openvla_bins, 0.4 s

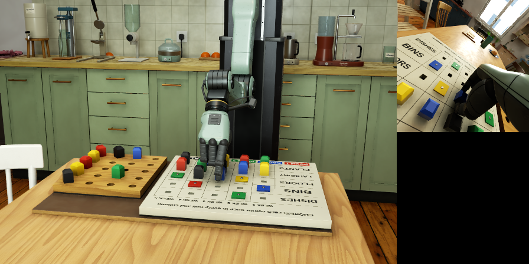R 58 108 1237, 0 98 22, -19 21 -96, 18, tips 20 31 149, 20 81 150, 9 54 76, -13 52 67. Camera 463, 1 -97 -25

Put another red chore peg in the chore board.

128 119 126 128 128 128 37 128 128 128 128 128 128 128 126 135 128 126 136
